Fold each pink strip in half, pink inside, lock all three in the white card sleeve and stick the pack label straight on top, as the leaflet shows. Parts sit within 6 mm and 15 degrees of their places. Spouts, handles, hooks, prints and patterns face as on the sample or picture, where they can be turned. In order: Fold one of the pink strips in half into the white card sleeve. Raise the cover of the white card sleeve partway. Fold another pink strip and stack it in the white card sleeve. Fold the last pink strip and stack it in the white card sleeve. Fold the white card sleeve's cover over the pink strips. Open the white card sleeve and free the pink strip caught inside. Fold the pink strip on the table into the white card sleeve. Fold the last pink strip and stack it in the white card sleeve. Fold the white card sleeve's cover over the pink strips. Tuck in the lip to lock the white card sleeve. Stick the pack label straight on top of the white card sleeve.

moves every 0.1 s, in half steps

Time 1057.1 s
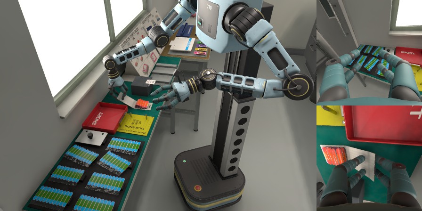C537 R437703548516599497403516520017t519483631i519516631m481517631r481484631e497624574 L493641446407530481486517597040t519528631i519472631m481472631r481528631e615617429

R506496502502500513500
R510492501506500529500
R516488501509500540500
R519484499509500547500
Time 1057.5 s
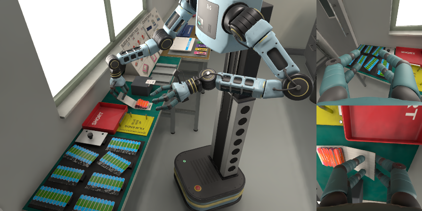C537 R437703548507600499402507520017t519483631i519516631m481517631r481484631e505631579 L493641446407530481486517597040t519528631i519472631m481472631r481528631e615617429

R521484498508500548500
R520484498508500548500
R520486496510500549500
R520488496510500549500
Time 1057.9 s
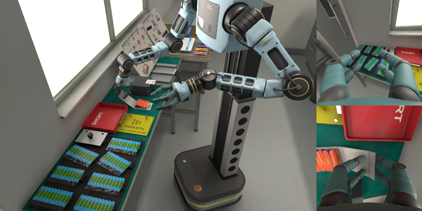C537 R440700548479598504404479519017t519483631i519517631m481517631r481484631e518639586 L493641446407530481486517597040t519528631i519472631m481472631r481528631e615617429

R522488496510500549500
R522488496508500548500
R521490498508500548500i500500499
R522492496510500551500
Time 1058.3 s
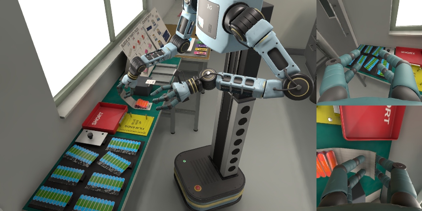C537 R443698547451586510415450517017t519483631i519517631m481517631r481484631e528642590 L493641446407530481486517597040t519528631i519472631m481472631r481528631e615617429

R522492496510500551500
R524492497510500551500
R524494497510500549500m500499500e540504514
R524496497510498549500i500499500
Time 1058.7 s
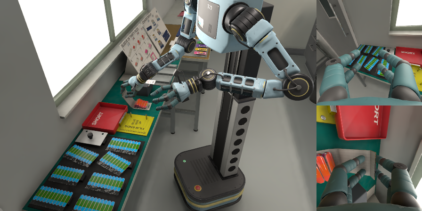C537 R446696546429568515433427514018t519483631i519518631m481517631r481484631e537643593 L493641446407530481486517597040t519528631i519472631m481472631r481528631e615617429

R522498496510498549500r500499500
R522498496510498549500i500498500
R520498496509500547500m500498499
R520500496507500540500
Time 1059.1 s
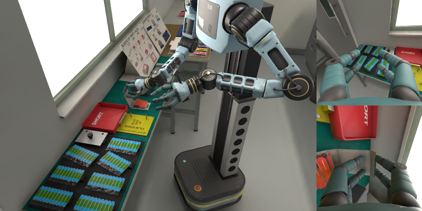C537 R448695546414548518453413510018t519484631i519518631m481517632r481484631e540644593 L493641446407530481486517597040t519528631i519472631m481472631r481528631e615617429

R526498496
R533496493501498504500i500498499
R548492492499498489500
R557492490497500482500
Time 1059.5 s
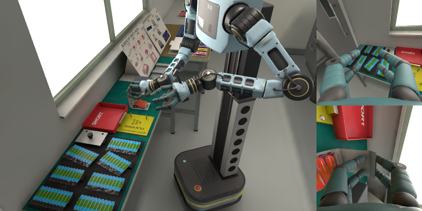C537 R453694545409538518463407508017t519483631i519517631m481517631r481483631e544644593 L493641446407530481486517597040t519528631i519472631m481472631r481528631e615617429

R555494492496500484500
R542496494498500487500i500500501m500501500
R526498497
hold
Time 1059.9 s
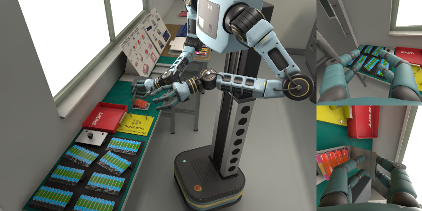C537 R462693543413546517454411509017t519483631i519516631m481516631r481483631e549644594 L493641446407530481486517597040t519528631i519472631m481472631r481528631e615617429

Ri500501500
hold
hold
R513504498497500495500
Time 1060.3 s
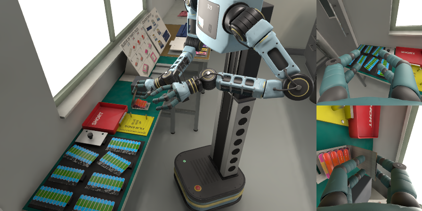C537 R462694543413547517454412509017t519483631i519517631m481517631r481483631e549643594 L493641446407530481486517597040t519528631i519472631m481472631r481528631e615617429

R526506496497500491500
R542510494496500484500
R548514492495500482500
R550520492496500478500
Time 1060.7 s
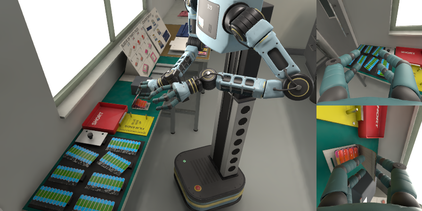C537 R469696542418555516446416511018t519483631i519517631m481517631r481483631e552643595 L493641446407530481486517597040t519528631i519472631m481472631r481528631e615617429

R548524492496500478500
R544530493497500476500
R540532493494500477500e509498499
R535530494494500477500
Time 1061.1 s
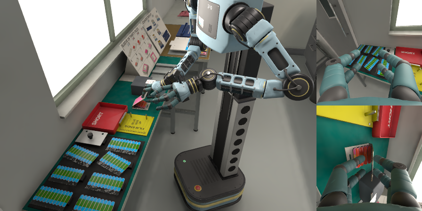C537 R475700540425564515437423512018t519483631i519517631m481517631r481483631e555643594 L493641446407530481486517597040t519528631i519472631m481472631r481528631e615617429

R528526496495500482500
R518518497
hold
R504502501499500498500
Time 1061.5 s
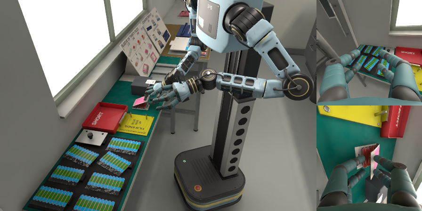C537 R479704539430570514431429514018t519483631i519517631m481517631r481483631e556643594 L493641446407530481486517597040t519528631i519472631m481472631r481528631e615617429

hold
hold
hold
R491488503499500496500
R479478506499500489500
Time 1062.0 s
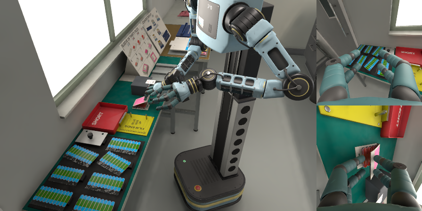C537 R479703539431571513430430514018t519483631i519517631m481517631r481483631e556643594 L493641446407530481486517597040t519528631i519472631m481472631r481528631e615617429

R468466509498500485500
R462460509497500482500
R457458510496500480500
R455458509494500477500
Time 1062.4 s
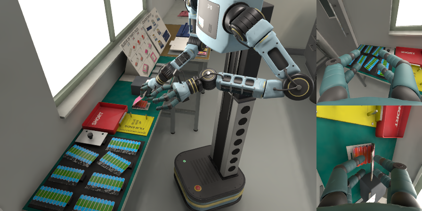C537 R473698541438578512424437515018t519483631i519517631m481517631r481483631e553643594 L493641446407530481486517597040t519528631i519472631m481472631r481528631e615617429

R453462511494500477500
R451466510494500477500
R448472511496500478500
R446476513496500478500
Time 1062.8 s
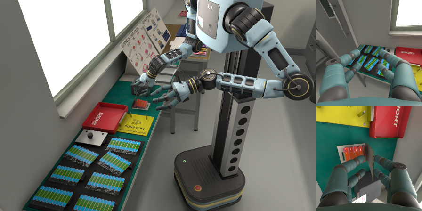C537 R466693542448585510417447517018t519483631i519517631m481517631r481483631e546644592 L493641446407530481486517597040t519528631i519472631m481472631r481528631e615617429

R444482512496500480500
R444486512497500482500
R444486512496500484500
R446482513498500487500
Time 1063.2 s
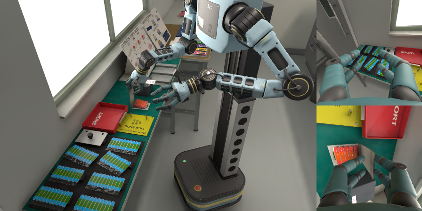C537 R456690544459591508411458518018t519483631i519517631m481517631r481483631e537644589 L493641446407530481486517597040t519528631i519472631m481472631r481528631e615617429

R450474512497500489500
R459466511497500491500
R470460508498500493500
R482462505498500493500
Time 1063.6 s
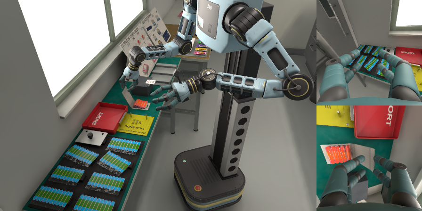C537 R449686546464593507409464518018t519483631i519517631m481517631r481483631e529643587 L493641446407530481486517597040t519528631i519472631m481472631r481528631e615617429

R493474504e479496500
hold
hold
hold
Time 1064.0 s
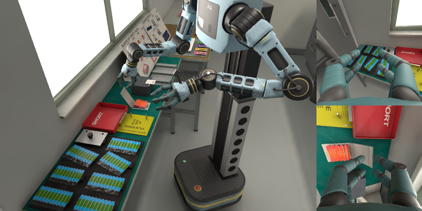C537 R447682546467594506408466518018t519483631i519517631m481517631r481483631e527642587 L493641446407530481486517597040t519528631i519472631m481472631r481528631e615617429

hold
R484498505500500494500
R462498509498502487500
R433498515494502477500
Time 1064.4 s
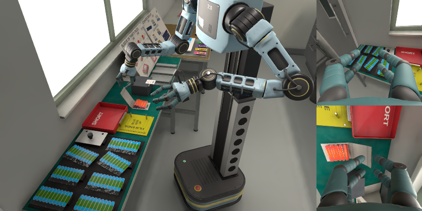C537 R445682547469595506407469519018t519483631i519517631m481517631r481483631e524641586 L493641446407530481486517597040t519528631i519472631m481472631r481528631e615617429

R417498519494502473500
R424498517494500473500
R443496514494500479500
R470496510
